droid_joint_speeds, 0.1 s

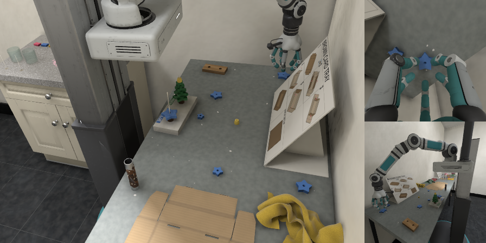R joints -41 76 61 0 42 -34, 554 435 858, 0 1 -100, 26 97 1, 50, tips 0 -33 146, 31 -10 146, 20 27 146, -20 27 146, -32 -10 146. Torso joints 868. Base. Camera 426 -829 1568, -21 74 -64, 97 22 -7

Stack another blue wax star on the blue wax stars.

[0.00, 0.26, -0.21, 0.00, -0.05, 0.00, 0.68, 0.000, 0.000, 0.000, 0.000, 0.000, 0.000, 0.000, 0.000, 0.000, 0.000, 0.000, 0.000, 0.000, 0.000, 0.000, 0.000, 0.000, 0.000, 0.00]
